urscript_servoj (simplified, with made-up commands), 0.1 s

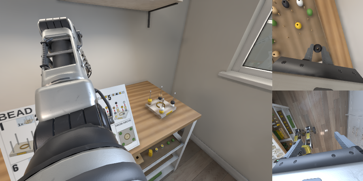R joints 6 138 21 91 -38 109 -163, 305 -352 446, 0 0 -100, 0 -100 0, 110. L joints 3 122 -84 72 -42 47 91, 6 760 107, -36 20 -91, 49 87 0, 27. Torso joints 367. Base. Head 62 30. Camera 83 80 466, 41 77 -50, 88 -47 0
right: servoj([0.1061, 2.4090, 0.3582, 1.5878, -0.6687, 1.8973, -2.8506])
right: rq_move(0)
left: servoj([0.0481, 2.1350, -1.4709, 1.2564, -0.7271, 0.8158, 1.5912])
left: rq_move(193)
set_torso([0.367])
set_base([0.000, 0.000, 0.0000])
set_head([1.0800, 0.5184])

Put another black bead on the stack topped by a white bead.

right: servoj([0.1057, 2.4100, 0.3591, 1.5839, -0.6673, 1.8998, -2.8519])
left: servoj([0.0309, 2.2306, -1.3483, 1.4242, -0.8543, 0.7445, 1.5589])
left: rq_move(228)
set_torso([0.366])
set_head([1.0781, 0.5192])
